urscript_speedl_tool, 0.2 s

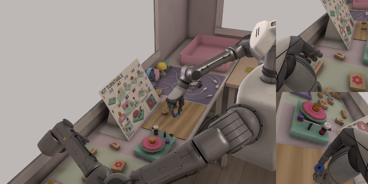R 158 1033 1482, 4 100 -5, -83 1 -55, 6, tips 16 35 134, 17 67 135, 7 48 68, -11 46 61. L -265 948 1107, 48 86 16, 18 7 -98, 104, tips 9 10 133, 25 -112 135, 7 -113 135, -11 -113 131. Base. Camera 1114, -2 51 86, 100 5 0

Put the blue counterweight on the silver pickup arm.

speedl(in_tool([-0.015, 0.188, -0.034, -0.03, -0.96, -0.46]), a=5) # right
rq_move(255) # right
set_thumb([0.005, 0.010, -0.006]) # right
set_index([0.002, -0.006, -0.006]) # right
set_middle([0.000, 0.000, 0.000]) # right
set_ring([0.000, 0.000, 0.000]) # right
speedl(in_tool([0.000, 0.000, 0.000, 0.00, 0.00, 0.00]), a=5) # left
rq_move(0) # left
set_thumb([0.000, 0.000, 0.000]) # left
set_index([0.000, 0.000, 0.000]) # left
set_middle([0.000, 0.000, 0.000]) # left
set_ring([0.000, 0.000, 0.000]) # left
set_base([0.000, 0.000, 0.00])
